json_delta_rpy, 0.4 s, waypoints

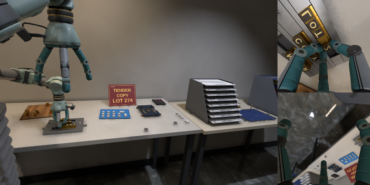R 420 -166 411, 0 0 -100, 0 100 0, 142, tips 0 -82 147, 71 41 147, -71 41 147. L 383 299 40, -1 -8 -100, -18 -98 8, 10, tips 0 23 149, 6 -6 146, -6 -6 146. Base. Camera 415 -653 519, 42 86 -29, 90 -43 6

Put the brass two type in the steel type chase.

{"right": {"position": {"x": -0.1, "y": 0.4, "z": 0.1}, "rotation": {"roll": 0.0, "pitch": -0.1, "yaw": 0.0}}, "left": {"position": {"x": 0.5, "y": 0.8, "z": 0.1}, "rotation": {"roll": 0.0, "pitch": -0.1, "yaw": 0.0}, "grip": 0.20, "thumb": {"thumb_x": 0.0, "thumb_y": 10.9, "thumb_z": -4.0}, "index": {"index_x": 7.0, "index_y": -4.0, "index_z": 0.0}, "middle": {"middle_x": -7.4, "middle_y": -4.5, "middle_z": -1.2}}, "base": {"forward": 0.0, "left": 0.1, "turn_left": 0.0}}
